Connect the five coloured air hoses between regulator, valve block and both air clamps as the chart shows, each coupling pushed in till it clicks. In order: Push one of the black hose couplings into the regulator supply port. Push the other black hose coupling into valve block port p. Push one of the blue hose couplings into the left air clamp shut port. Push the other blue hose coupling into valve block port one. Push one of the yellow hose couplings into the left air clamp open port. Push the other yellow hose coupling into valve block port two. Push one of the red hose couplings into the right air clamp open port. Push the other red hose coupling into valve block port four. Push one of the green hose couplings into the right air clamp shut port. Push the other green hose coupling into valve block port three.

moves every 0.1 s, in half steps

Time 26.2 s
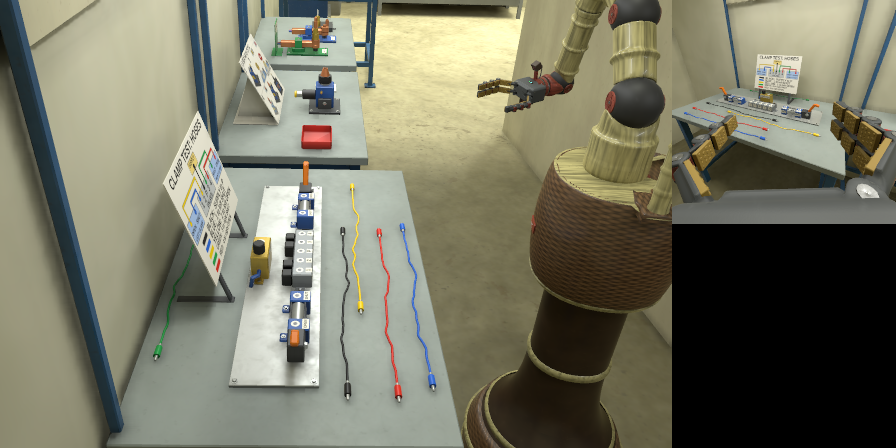C533 R627674701409510461460493591132e688573682

R502496496500500500460
R492502491507500496460
R477514482516500488460
R454526468527500478500
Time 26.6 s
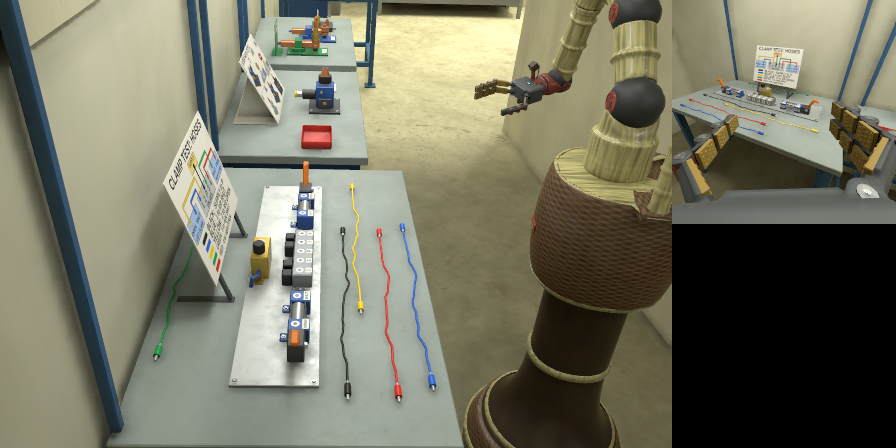C533 R623676699409518462460489591127e686570680

R437536457536500467460
R427542452543498463460
R426544450544496460460
R427544449542492461460
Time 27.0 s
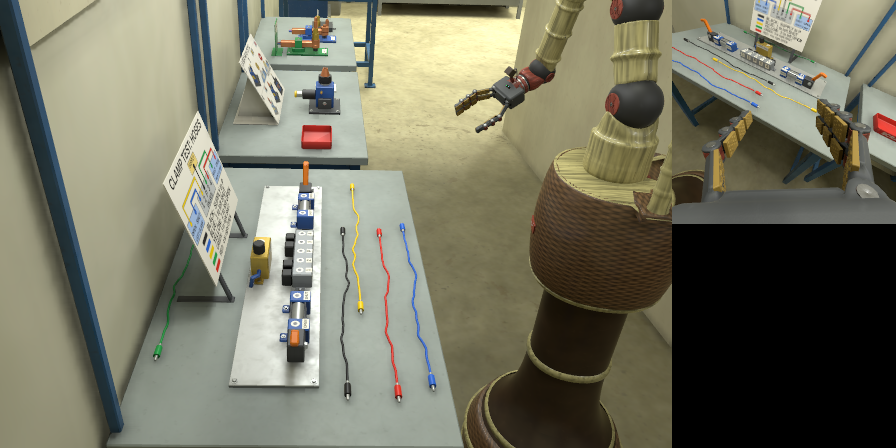C533 R607686689419551470453474584092e673558668

R428544451540490465460
R427544452534488471460
R426544450529486475460
R423544450523484481461
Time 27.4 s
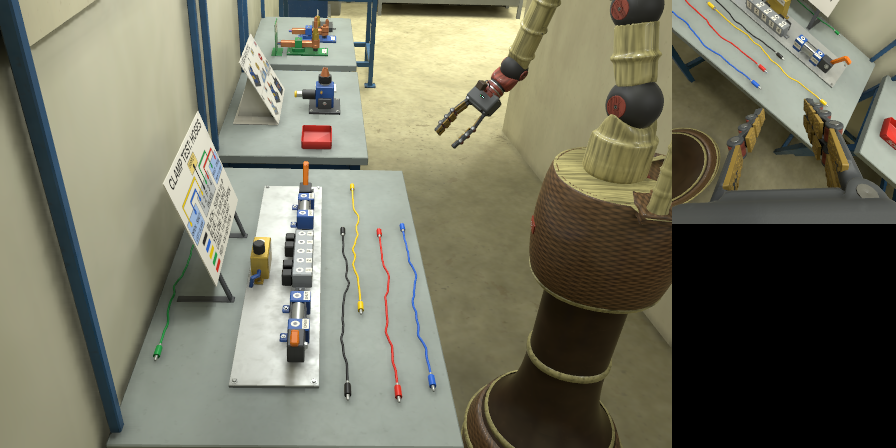C533 R590696679435572478439467572055e657552655

R422544448517484486500
R422544448512482490500
R420542449510480494500
R419542447506480498500
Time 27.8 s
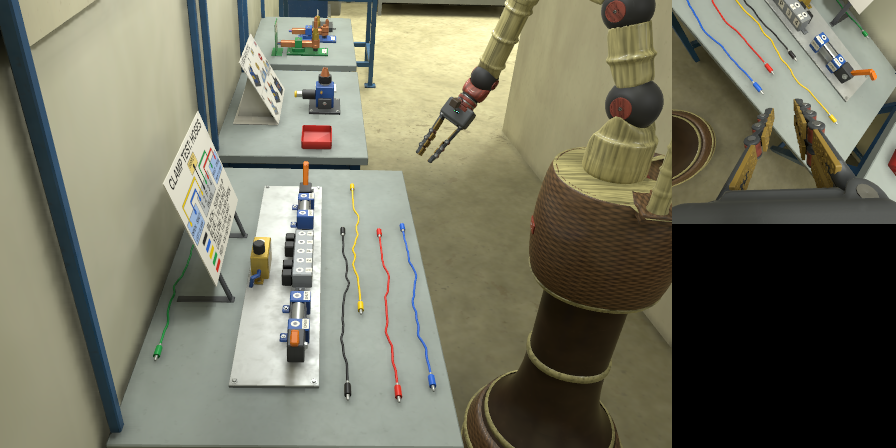C533 R575705670443579476428466561030e642556651

R421542446504480502500
R421542446503480501500
R419540447504480500500
R418538446507482496500
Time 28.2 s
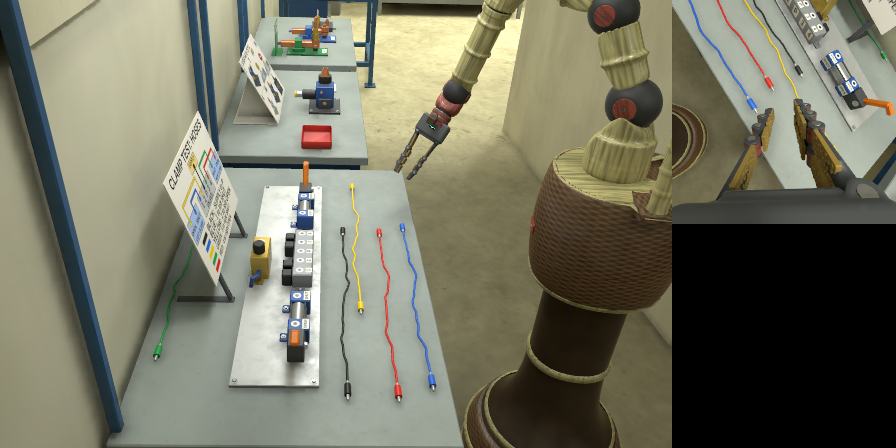C533 R555716658449580470419465547030e627565649

R420536445509482492500
R418532446513480487500
R418530446515480483500
R418528446517480478500
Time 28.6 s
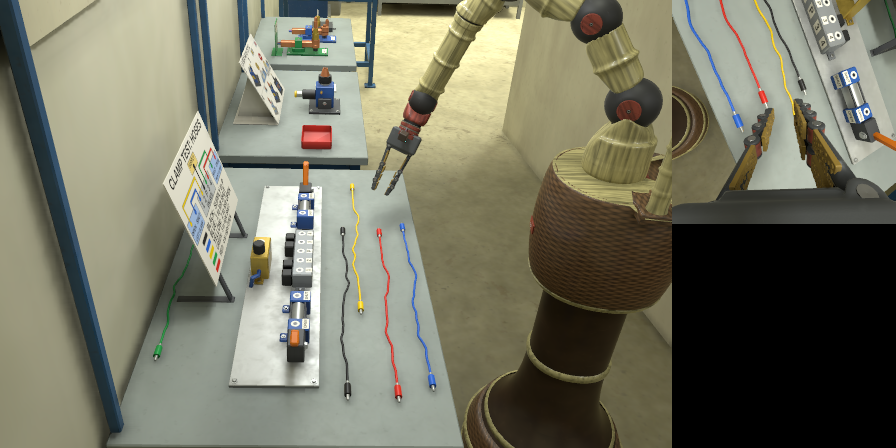C533 R537724646463588471409472531030e611571641

R420526445518480472500
R422522448521480470500
R425524448523480469500
R429530452526482469500
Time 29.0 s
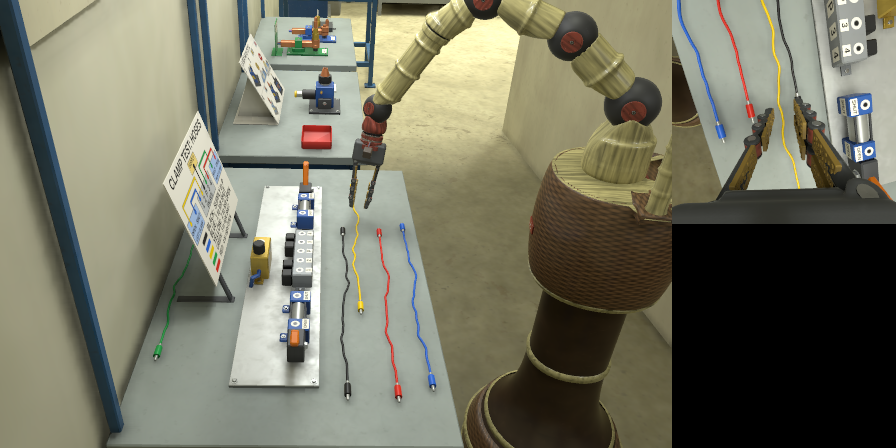C533 R519730636488598481401491514030e594580628

R435544461532482472500
R448552471534482479500
R475554487532486491500
R497544502526492500500
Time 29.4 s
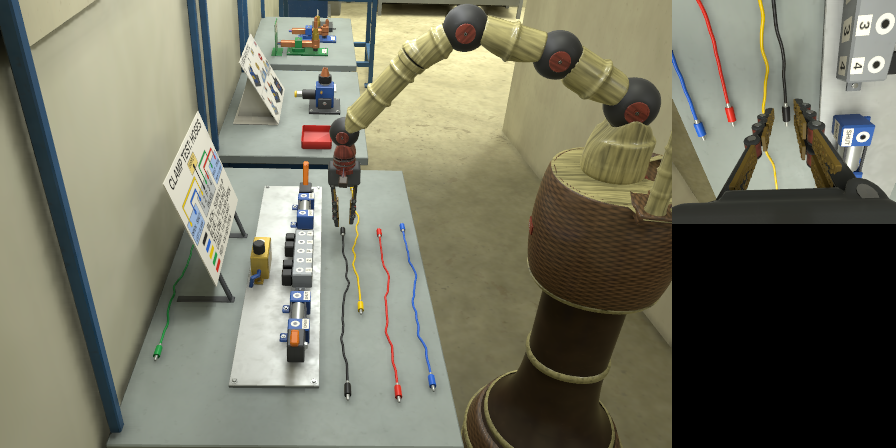C533 R510740630502600501400502503030e582595615

R507520507514496503500
hold
hold
hold
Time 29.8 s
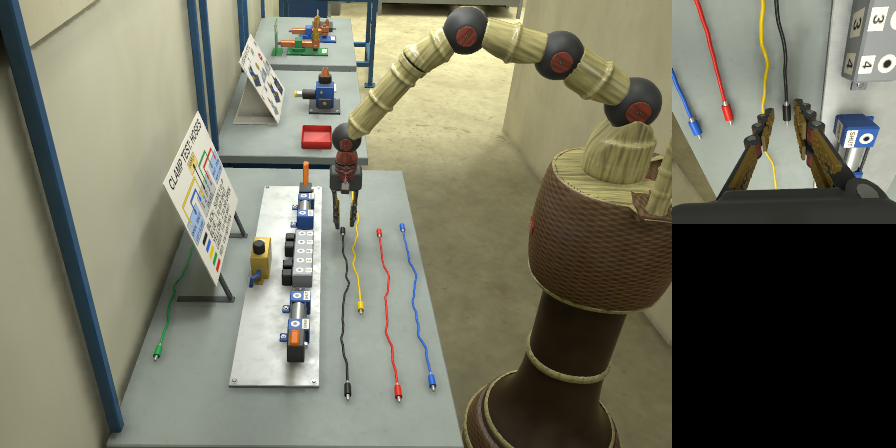C533 R510743631501600507400501501030e581597613

hold
hold
R506496501
R506494501
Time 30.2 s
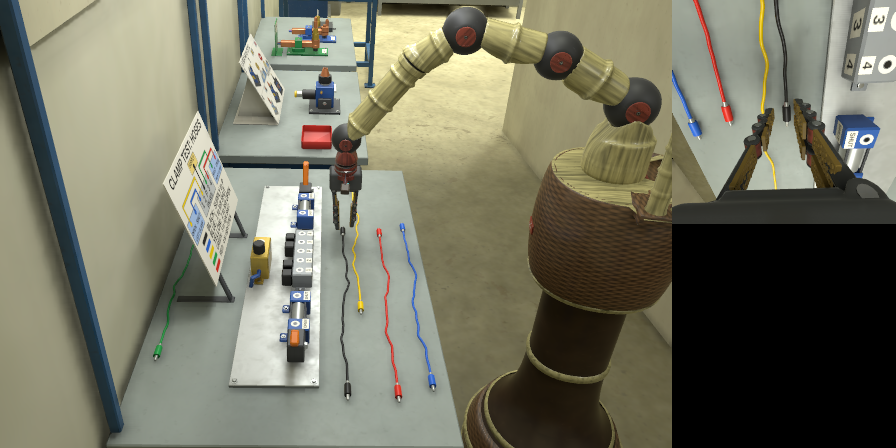C533 R510743631501600507400501501030e581597613

hold
hold
hold
R500514507501500502500
R499532513502502503500
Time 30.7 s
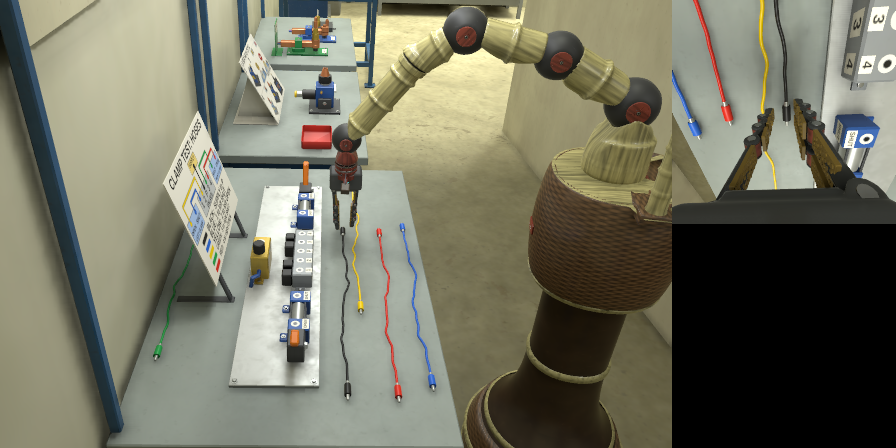C533 R510744631500600508400500501030e581597613

R499540513
R498532511
R500528507501500502500
R503522505
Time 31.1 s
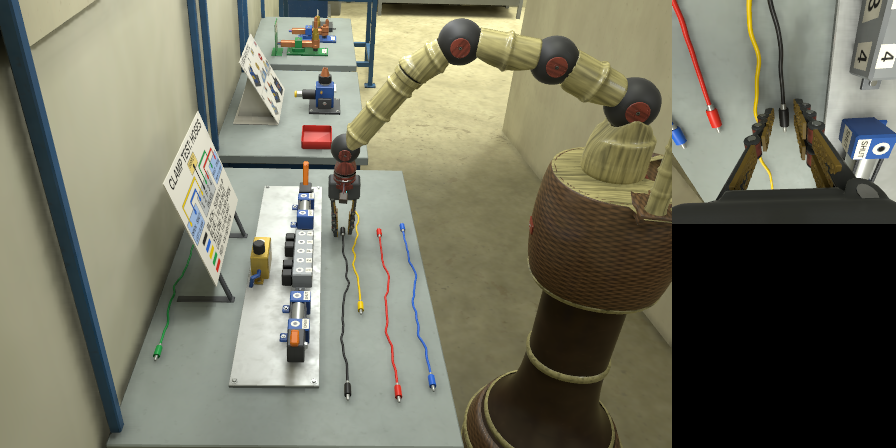C533 R509752633500600508400500502030e579604614

R504512502
hold
hold
R504502500
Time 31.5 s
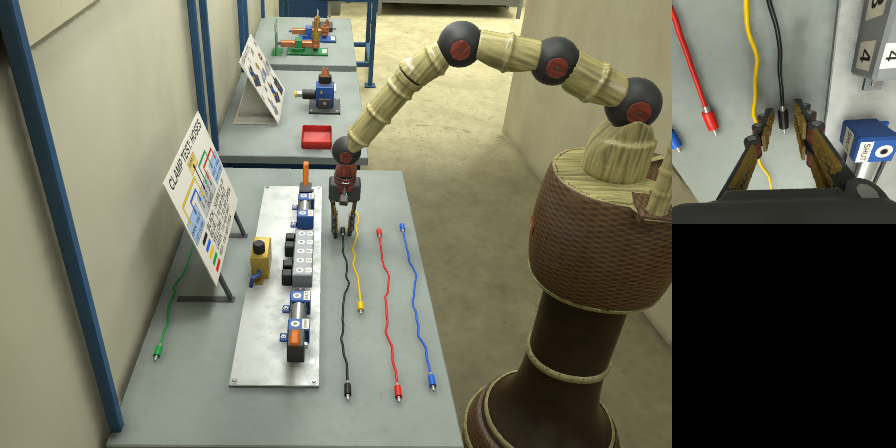C533 R509753634499600508400498502030e579605615

R506498498
R506498498
hold
R504500500
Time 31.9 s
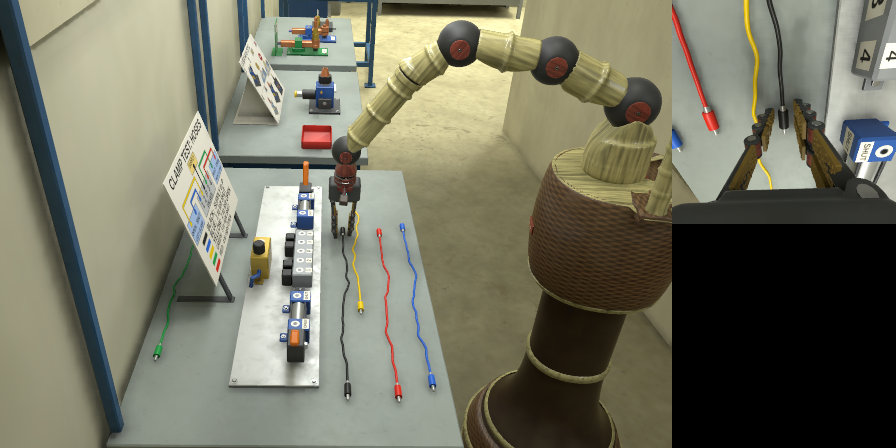C533 R509753634499600509400499502030e579605614

R504500500502500499470
hold
hold
hold
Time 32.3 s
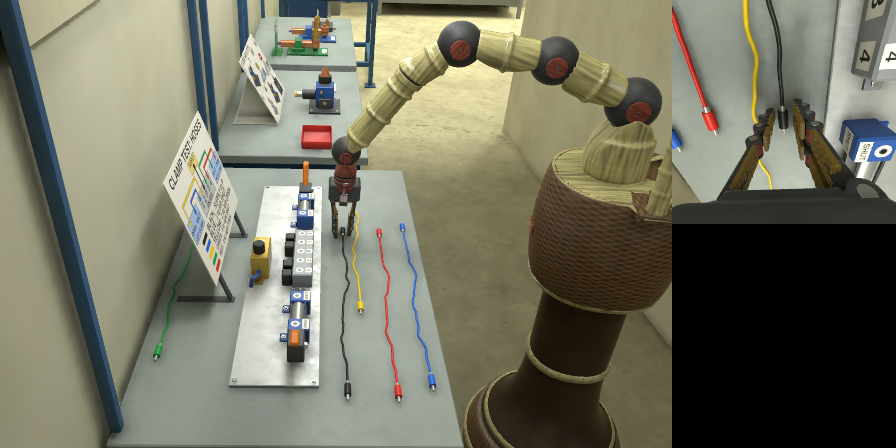C533 R509753633499600509400499502024e579605614

hold
hold
hold
hold
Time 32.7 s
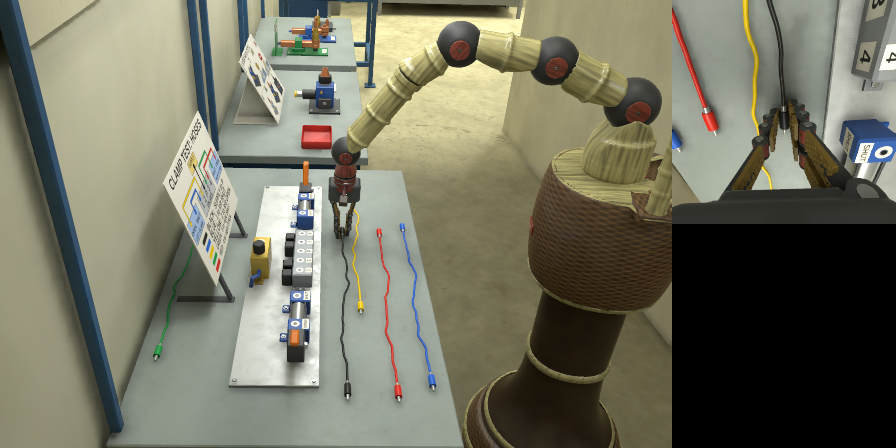C533 R509753633499600509400499502015e579605614

hold
hold
R503474498
R504446495498502501500
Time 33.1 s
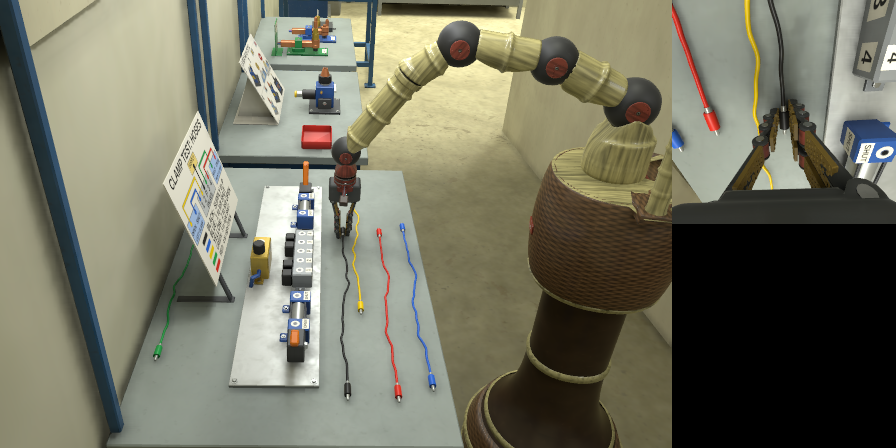C533 R509752633500600509400499502014e579604614

R501414490489508509500
R504402483477518517500
R502408480466526521500
R499424479456532523500
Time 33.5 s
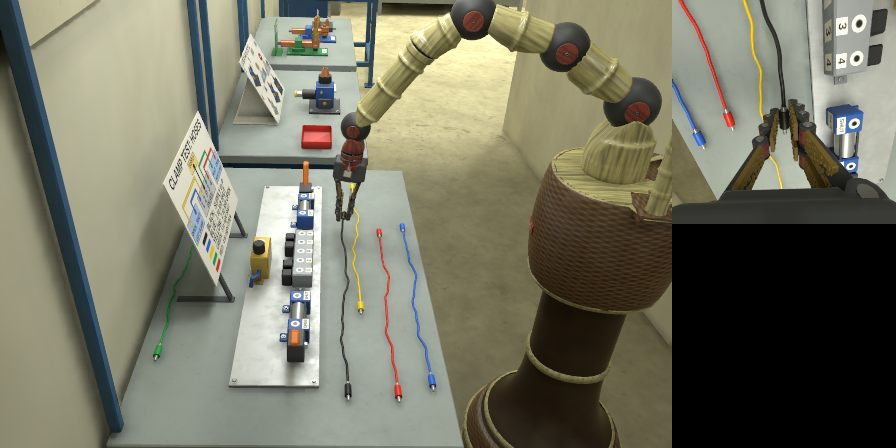C533 R510734629489599497402489514014e586587616

R494436480452534526500
R489442479451536527500
R484444475450536525500
R471444466449538528500
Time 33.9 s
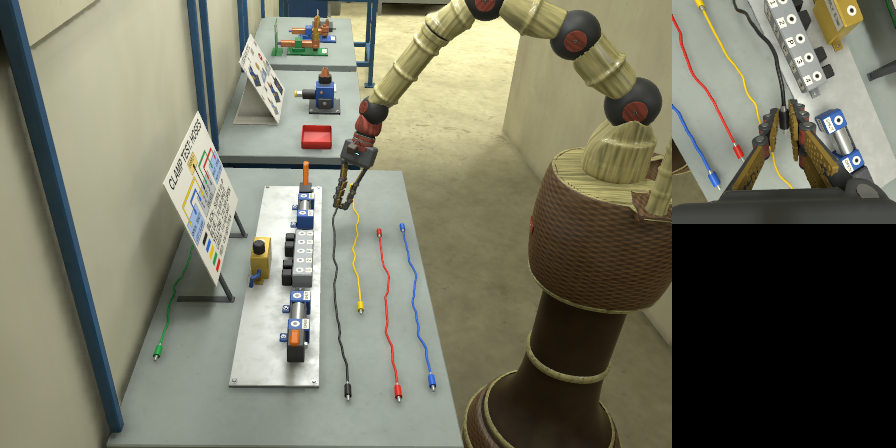C533 R508722624468590470412483543014e594579624

R455448460448542531500
R437458453450544534500
R418468450454546536500
R406480446460544537500
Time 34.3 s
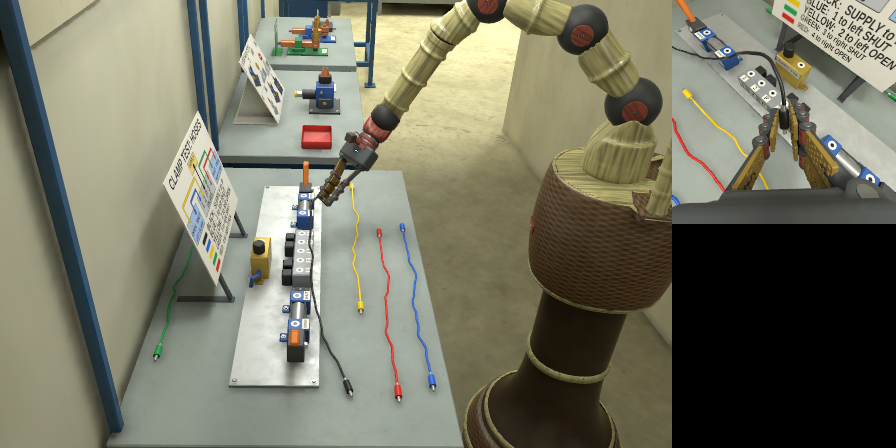C533 R495714615438566457434486573014e595582625

R402488446464542537500
R402496446466538536500
R406500449469532537500
R422504460473524532500
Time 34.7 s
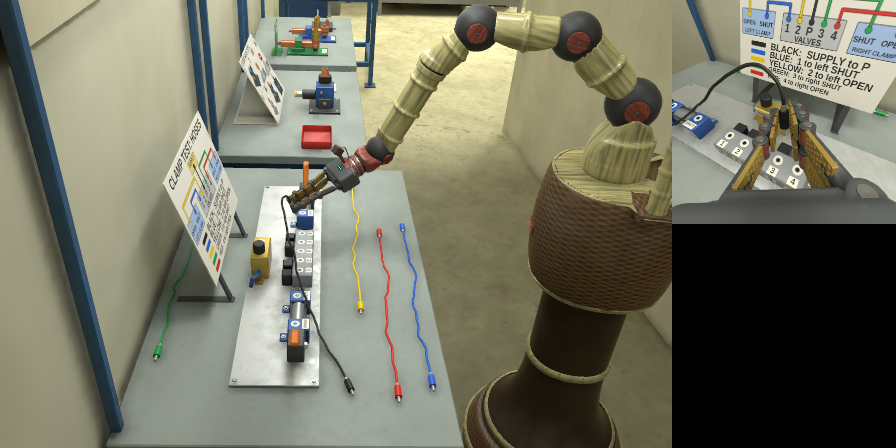C533 R474713603415537463458493590014e588599616

R444504472480518525500
R470498486488510515500
hold
Re532544494
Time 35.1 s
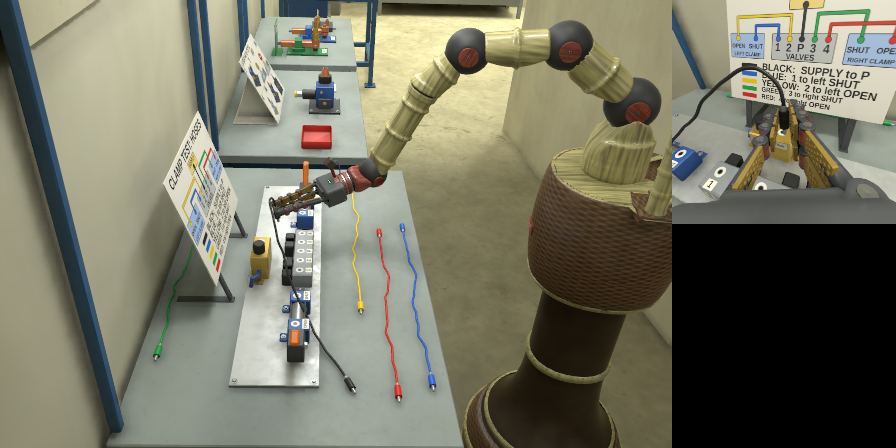C533 R465715599409524467466498594014e584608612

Re531542492
hold
R500498500
R500498500
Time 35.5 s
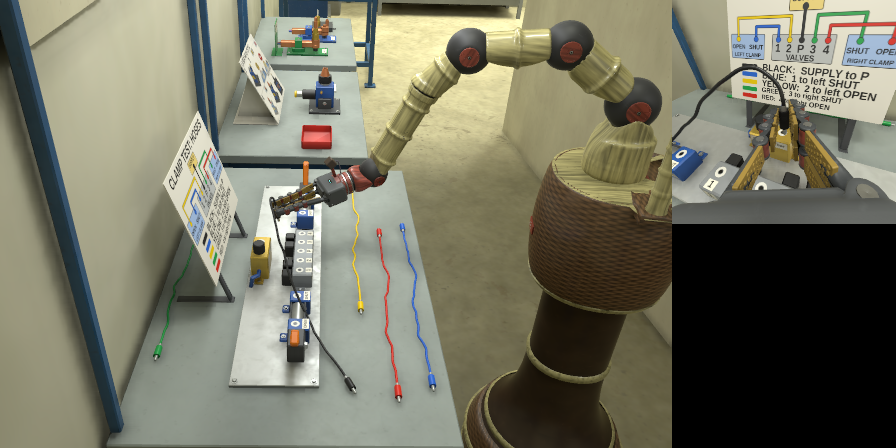C533 R465714599409524467466497594014e584609612

R500496500
hold
hold
hold
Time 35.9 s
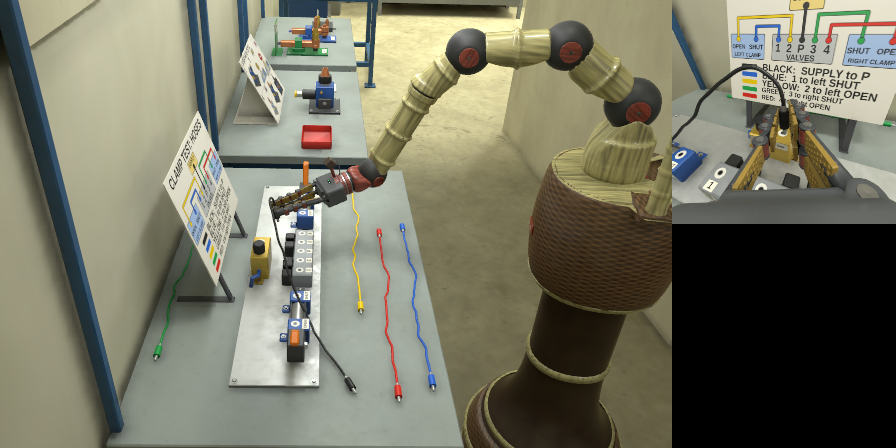C533 R465714599409524467466497594014e584609612

R491502496496502505500
R476510492495502510500
R464520485492502514500
R459524484491502515500
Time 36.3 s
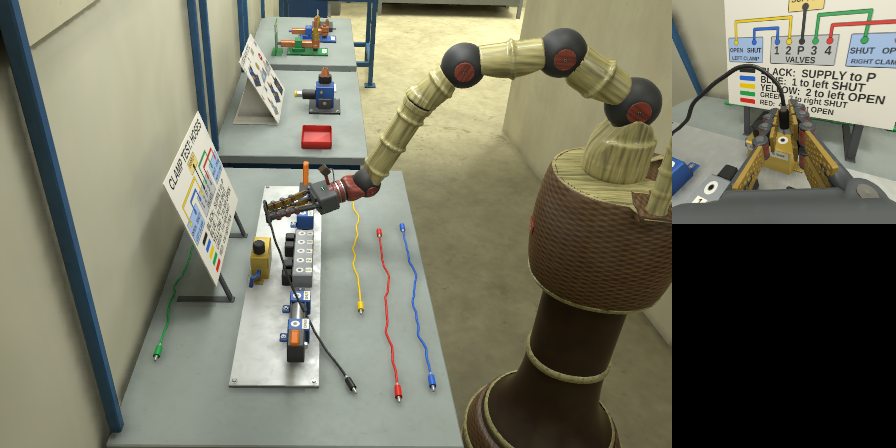C533 R459718596407516467466499594014e582617611

R465524487492502514500
R476516492496502512500
R491504496
R502498499
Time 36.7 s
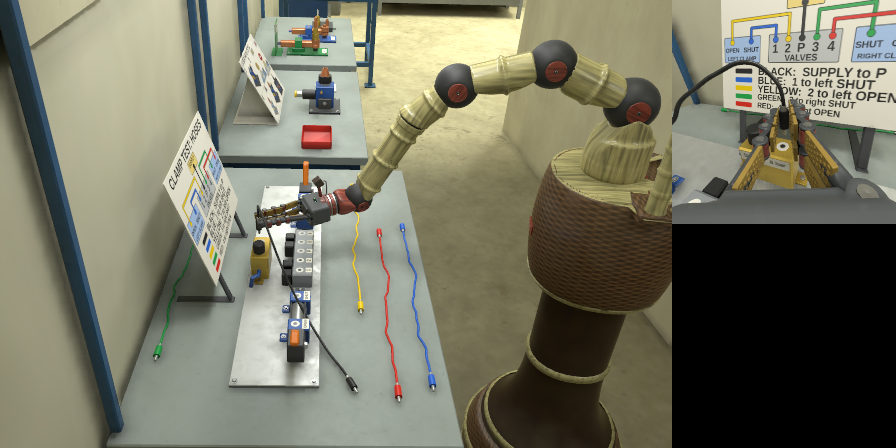C533 R454721595406509468467499595014e579629609

hold
hold
hold
hold
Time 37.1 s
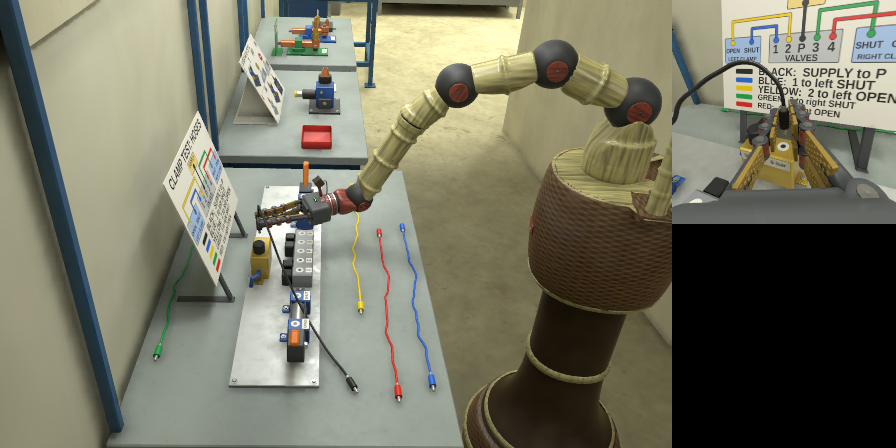C533 R454721595406509468467499595014e579629609

hold
R504494502
hold
hold
hold
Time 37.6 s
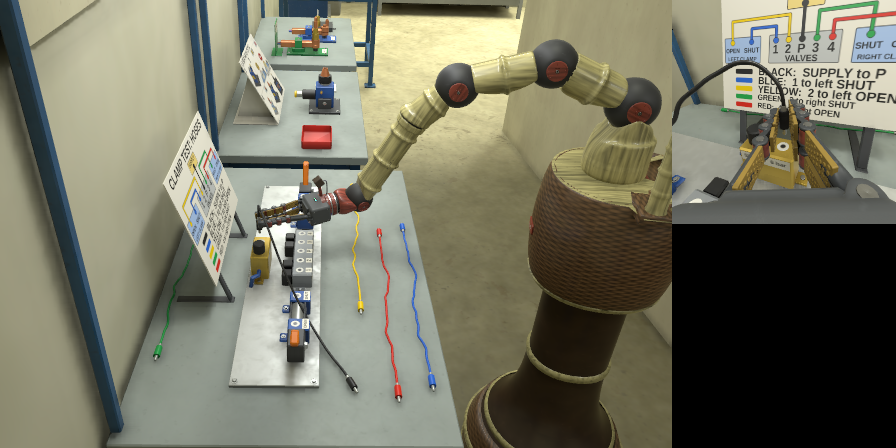C533 R454721595406509468467499595014e579629609

R507512500498500501500
R509526499
R509528499
R504516500
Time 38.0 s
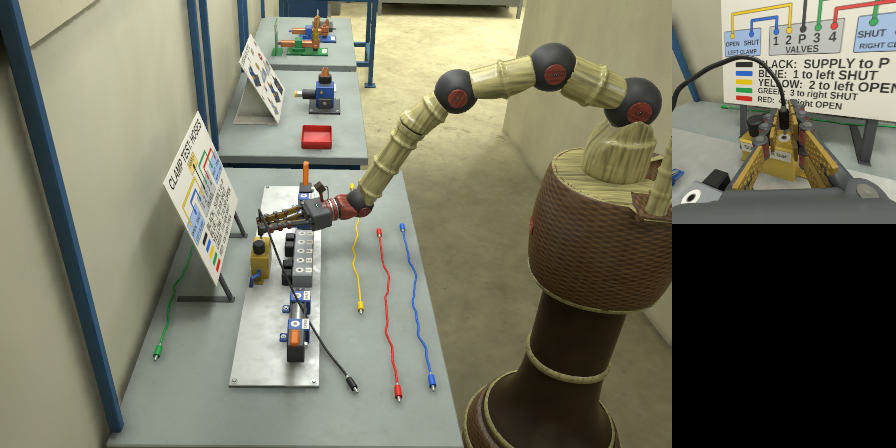C533 R455726594406508468467500595014e579633609

R504512500
R506512501
hold
hold
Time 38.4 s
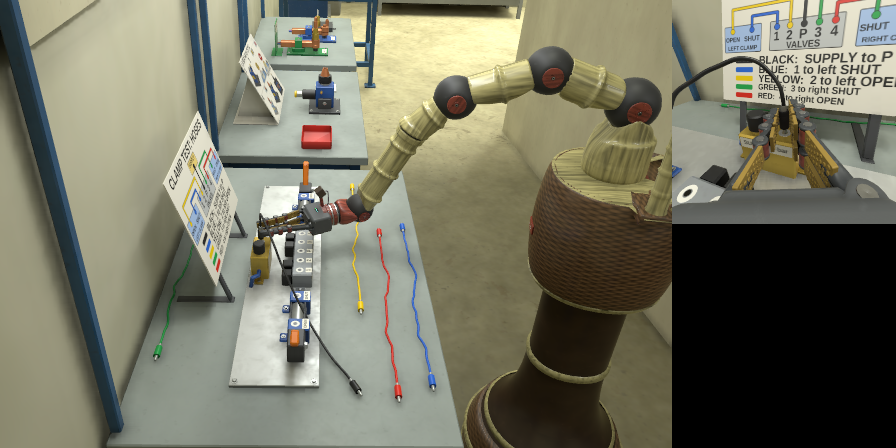C533 R455728594406507467467500594014e579637609

hold
hold
R507506503
R507512503
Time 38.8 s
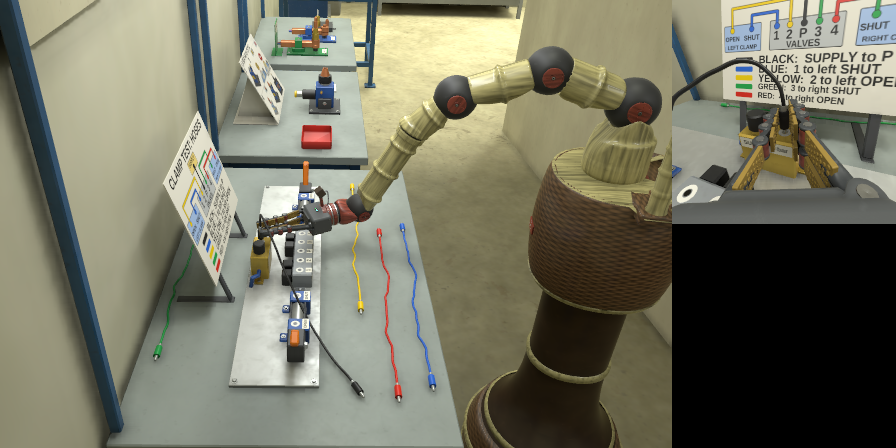C533 R455729594406507467467500594014e579637609

R507516503500500496500
R507520503
R509520504
R509524504501502494500
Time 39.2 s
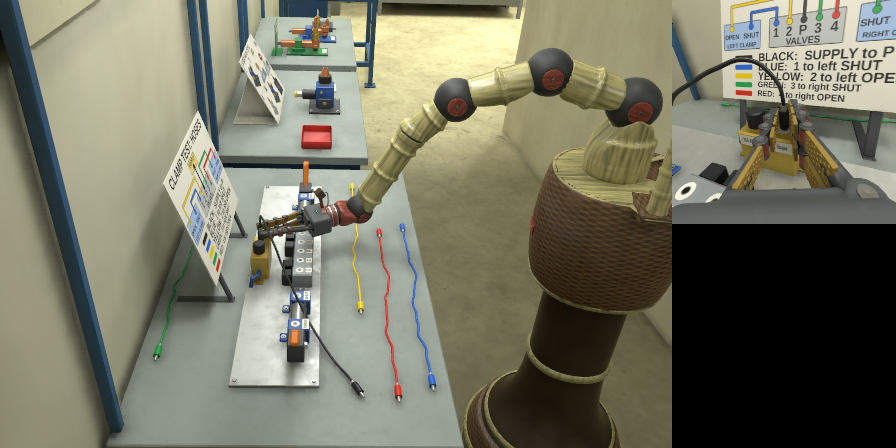C533 R455730594406507467467500594014e579639609

R509524504
hold
hold
R508516502501500494500
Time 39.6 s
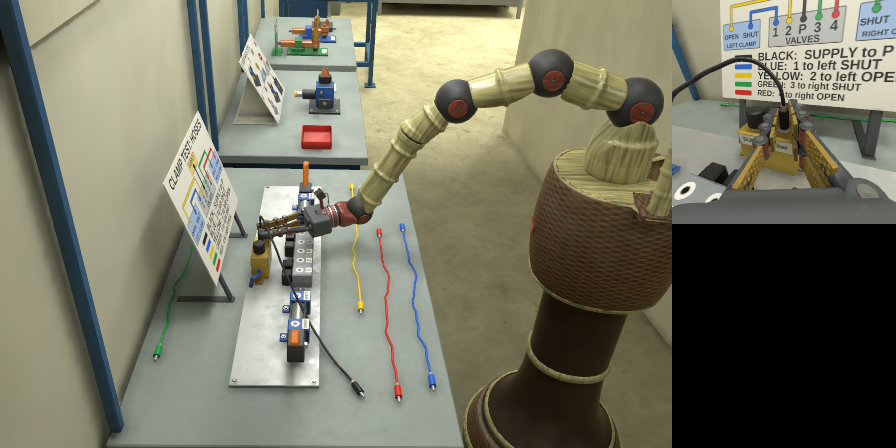C533 R455731594406507467467501595014e579640609

R507504503
R507494503501500497500
R507488503
R507486503
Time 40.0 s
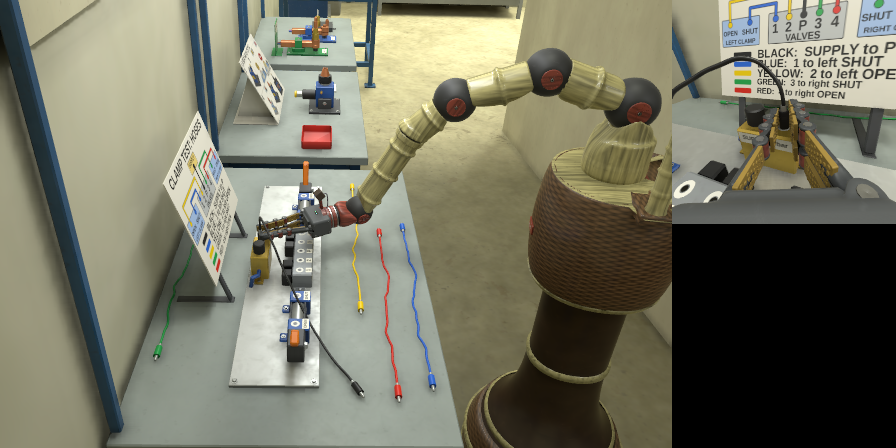C533 R454731594406509467467501595014e579638609

hold
hold
R507492503499500503500
R507496503499500503510
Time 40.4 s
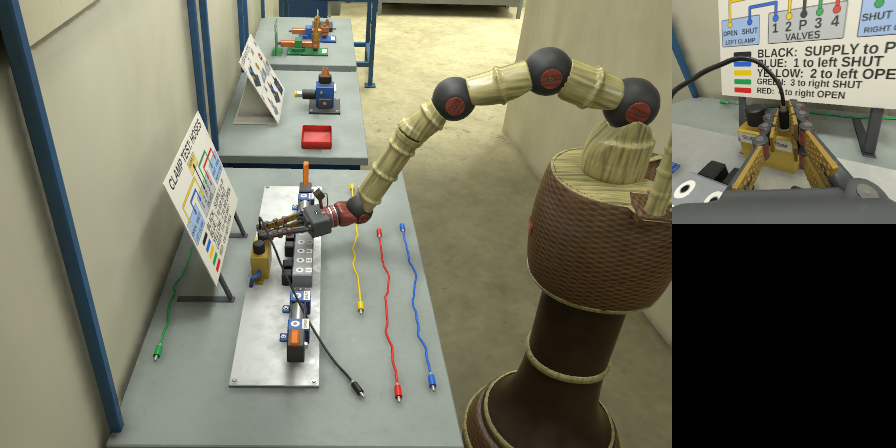C533 R455731594406508467467500595014e579638609

hold
hold
hold
hold
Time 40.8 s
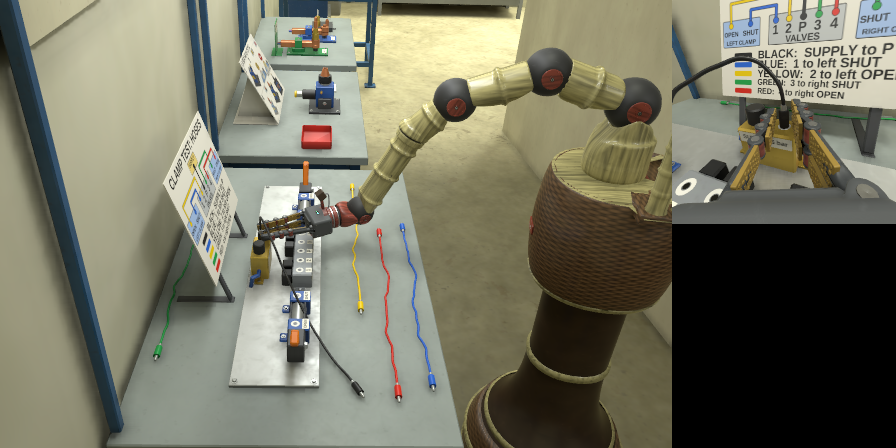C533 R455731594406508467467500595025e579638609

hold
hold
hold
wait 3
R504494502
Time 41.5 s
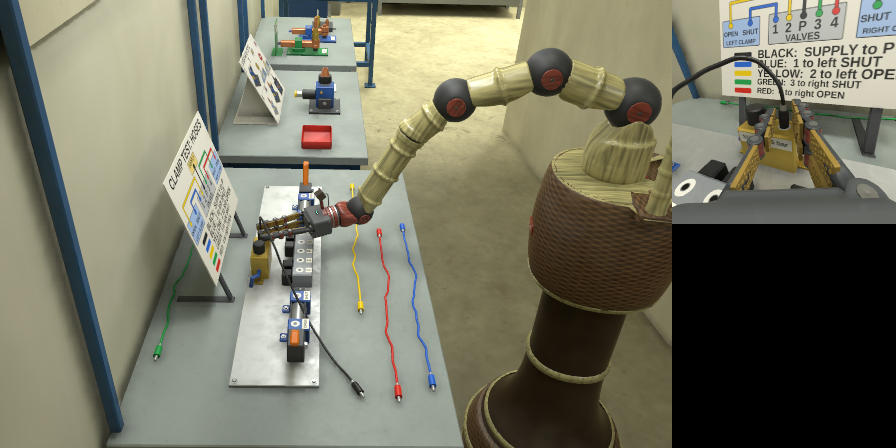C533 R455731594406508467467500595024e579638609

hold
hold
hold
R524490508502500499500
R547484515503500493500
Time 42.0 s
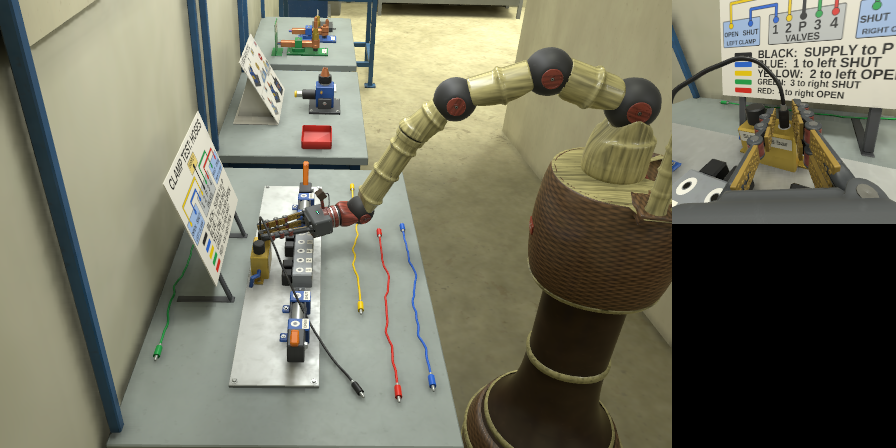C533 R455731594406508467467500595024e579637609

R565472520509500480500
R572462520517496468505
R577460505531488463500
R580472480546474468500
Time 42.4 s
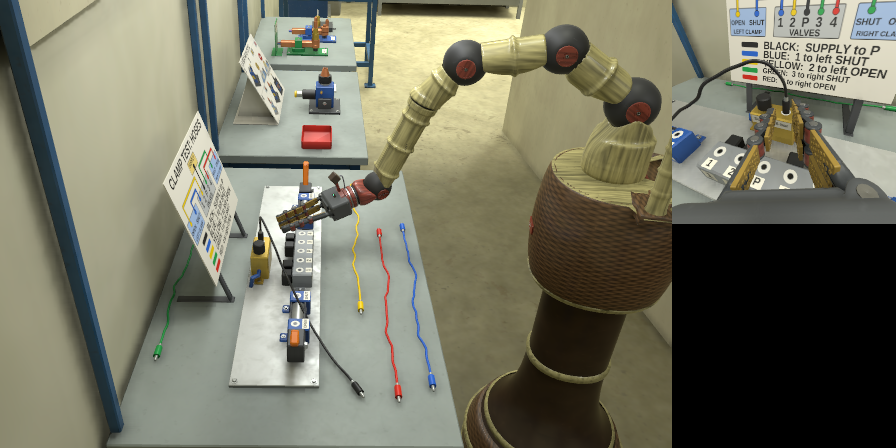C533 R471725598410530468464494593024e584612611

R574484460556460476500
R569492451557452485500
R565496449554446492500
R564496448549440495500
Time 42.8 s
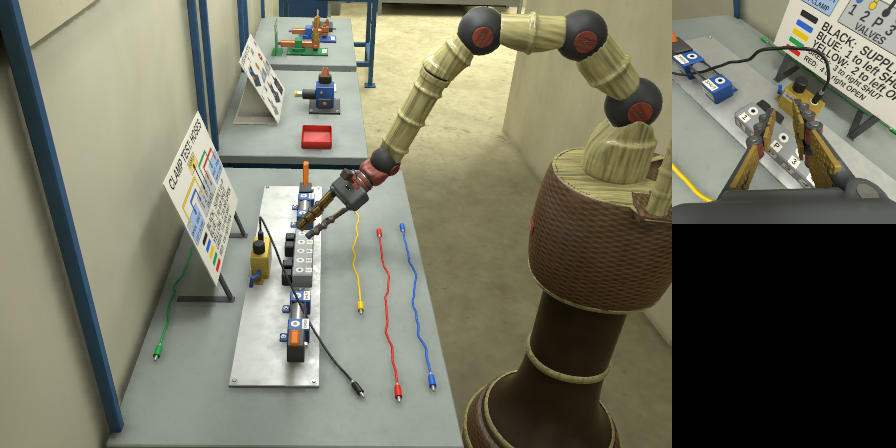C533 R486723588427555460436466569029e589594608

R564496448545438500500
R563496446540436503500
R559496444537432505500
R553496442533430510500
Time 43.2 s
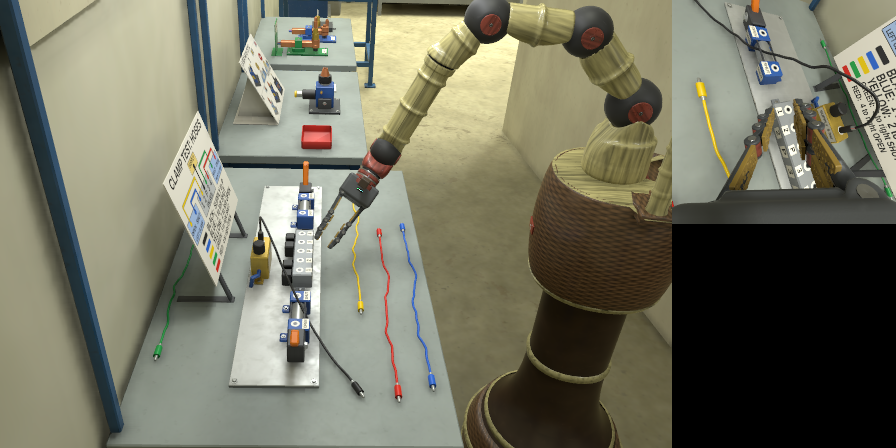C533 R498723576447568450416450522029e591587605

R550498440530430514500
R544496439527430516500
R540494436525432520500
R535496435521432525500
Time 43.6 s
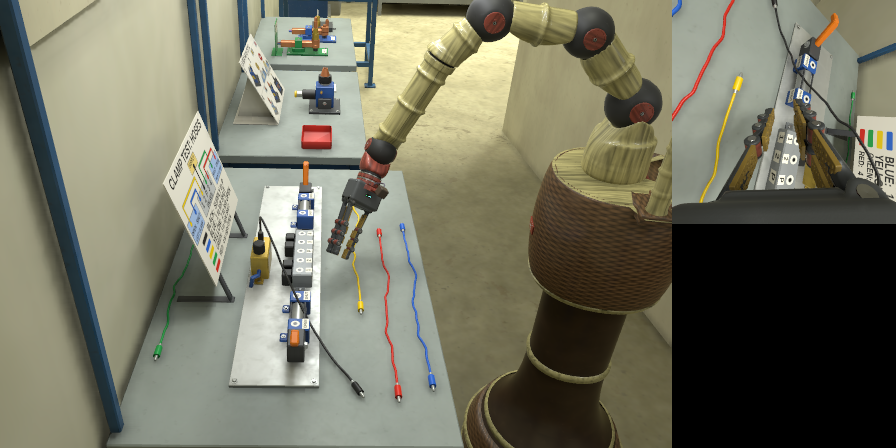C533 R506723563465574443425441469029e591585599

R531496433518432529500
R524496433517432530500
R518496432516434533500
R513496430515436535500
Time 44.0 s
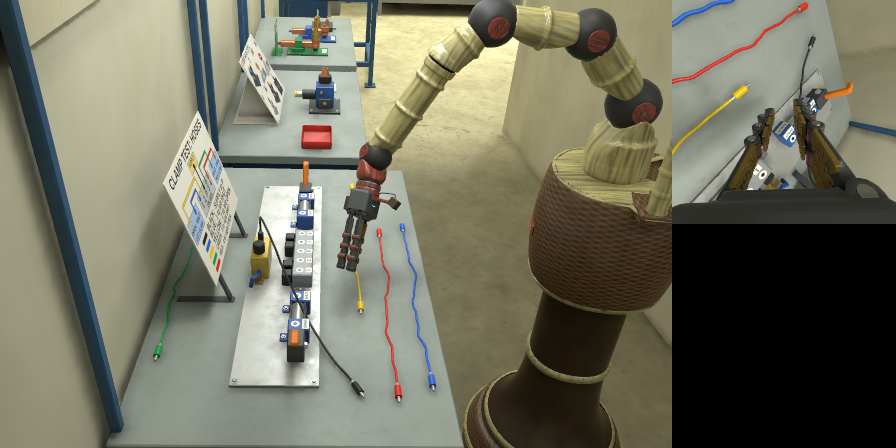C533 R511723548478576439464435433029e590586592

R510496430514438536500
R505496430513438539500
R504498429513438539500
R504500429515440538500
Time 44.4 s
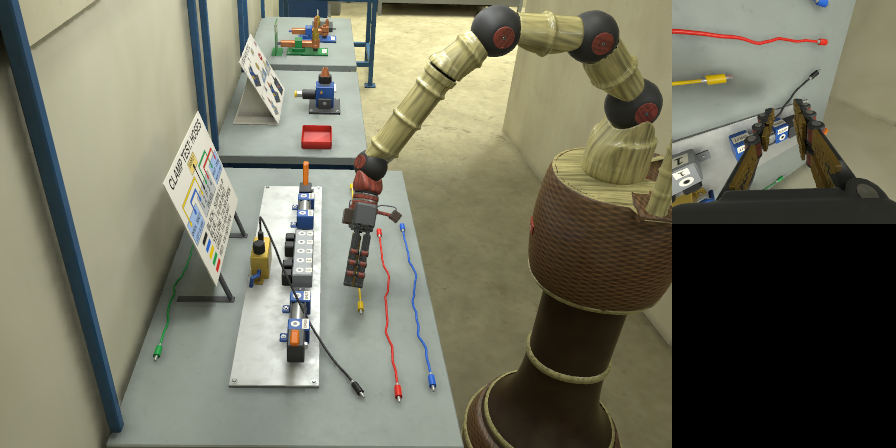C533 R512723533485578439517441421029e590589583

R504502429518440539500
R504502429519438538500
R503504427520438535500
R502506428522438531500
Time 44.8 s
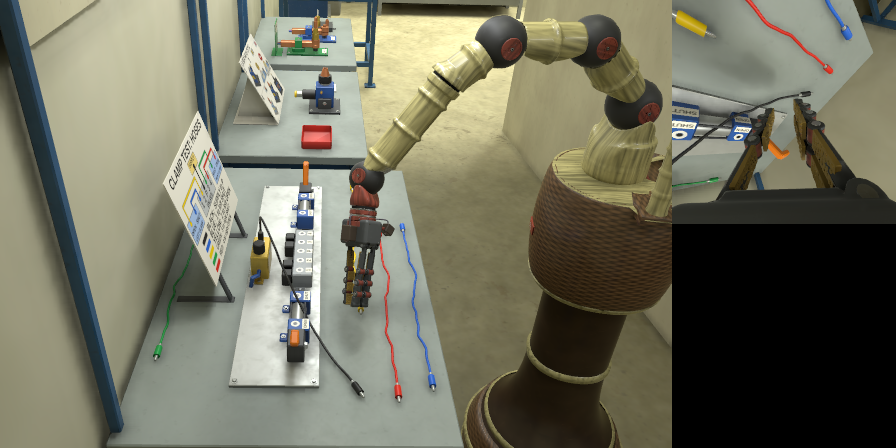C533 R512725517490583445565463433029e591592572

R503510430525438529500
R501510431527438528500
R504514431528438525500
R504514431530436521500
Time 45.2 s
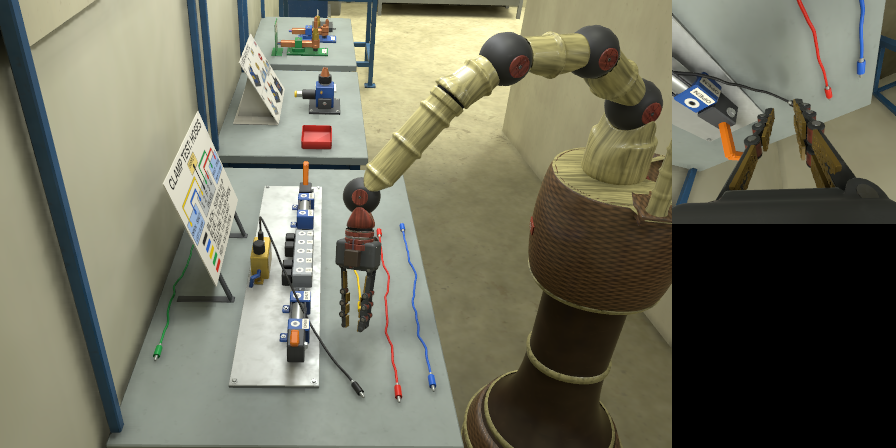C533 R512728503496590457591486461029e591597558

R503516434530434517500
R504522436529434515500
R506530442526434512500
R504538447524434508500
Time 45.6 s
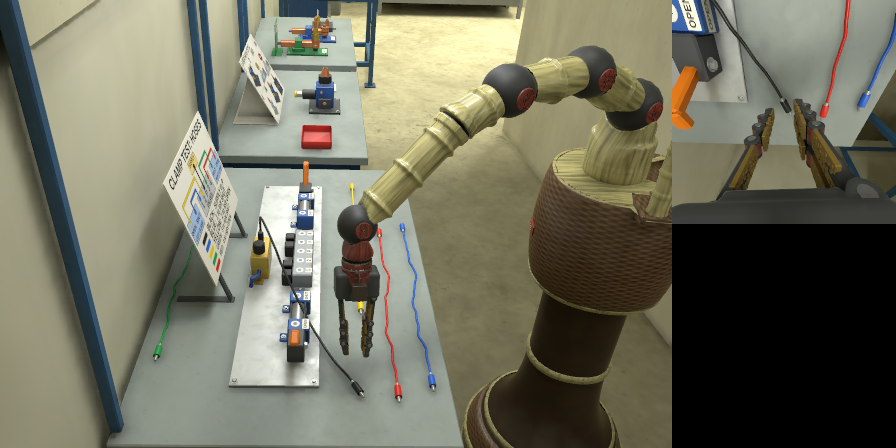C533 R512734487502598480599501515029e590610544

R504546465520442506500
R506552484514454503500
R506536498506472501500
R505514504501488502500
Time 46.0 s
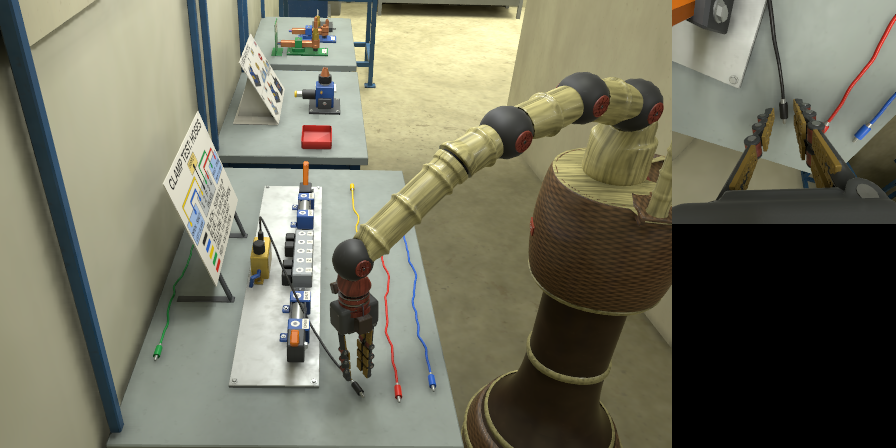C533 R512744481505600492589499546029e590628537

hold
hold
R506498501
R504512500500502500500
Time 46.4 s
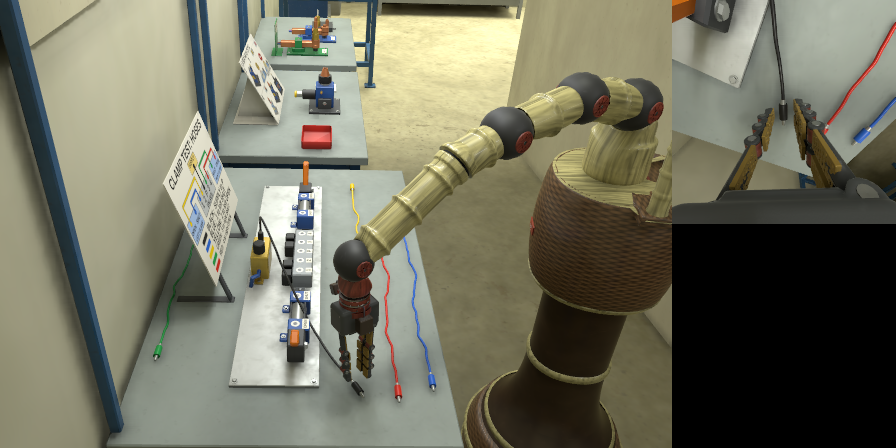C533 R512745482504600492587500548029e590628537

R506524498498504501500
R506528498498504501500e497540495
R506522498
R506518501499502503500
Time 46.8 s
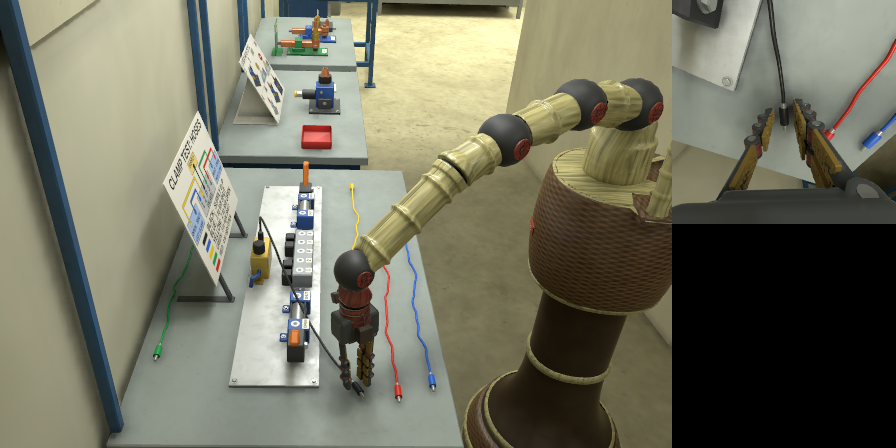C533 R512751481504600492588500547029e590632536

R506516501
R506506501
R506502501500500500500
hold
